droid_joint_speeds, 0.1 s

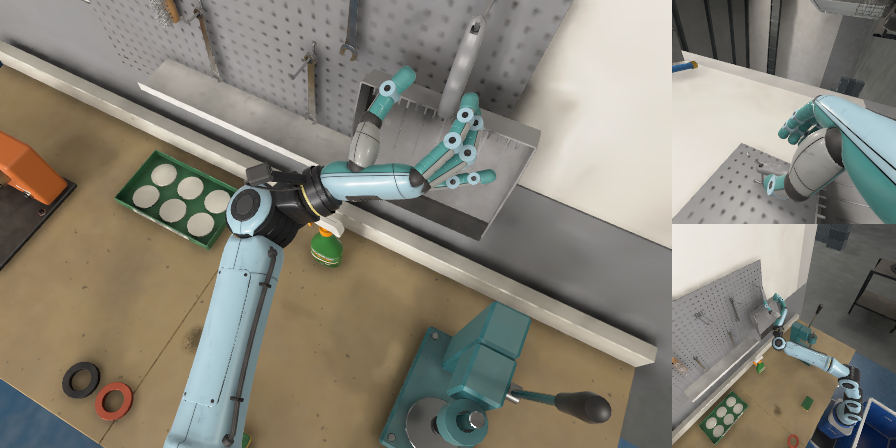R joints -17 23 -6 66 65 -64 18, 1026 42 697, 88 -10 47, -16 -98 10, 61, tips 18 17 148, 25 95 150, 4 95 149, -15 92 142, -45 147 101. Camera 658 -20 1093, 39 19 -90, 47 -88 1

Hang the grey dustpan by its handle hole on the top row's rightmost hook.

[-0.08, -0.43, 0.12, 0.55, -0.08, -0.18, 0.20, 0.47, 0.000, 0.000, 0.000, 0.000, -0.011, -0.008, 0.000, 0.000, 0.000, 0.000, 0.000, 0.000, 0.000, 0.000, 0.000]
